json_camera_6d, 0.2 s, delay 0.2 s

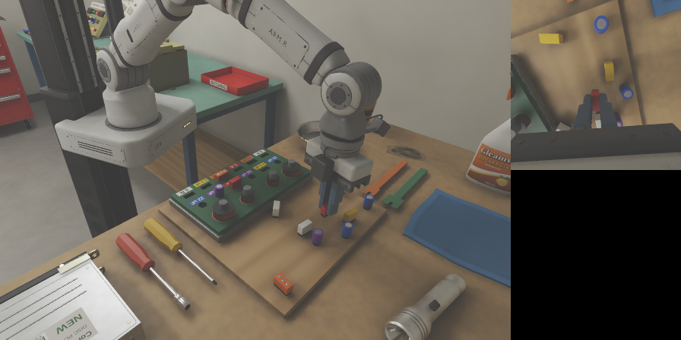R 136 66 611, -3 83 55, 56 47 -68, 11. Camera 443, 2 -83 -55
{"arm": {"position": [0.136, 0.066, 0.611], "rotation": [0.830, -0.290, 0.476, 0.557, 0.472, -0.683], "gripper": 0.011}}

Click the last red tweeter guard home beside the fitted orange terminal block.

{"arm": {"position": [0.082, 0.002, 0.623], "rotation": [0.789, -0.323, 0.522, 0.614, 0.448, -0.650], "gripper": 0.000}}
